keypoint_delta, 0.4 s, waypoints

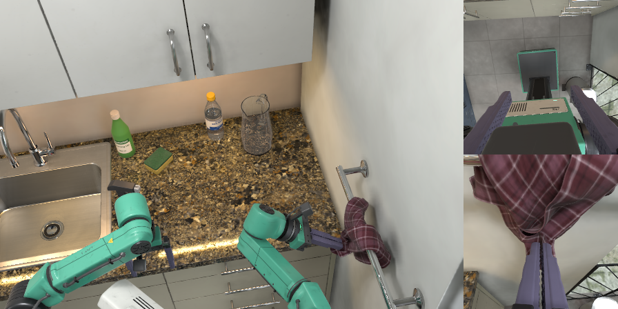R 183 1201 719, 83 55 2, 2 0 -100, 2. L -270 1128 629, 0 100 0, 98 0 20, 80. Camera 2433, -5 76 65, 100 7 0

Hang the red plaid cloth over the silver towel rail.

R501500500499500539500500461 L500500500500500500500500500
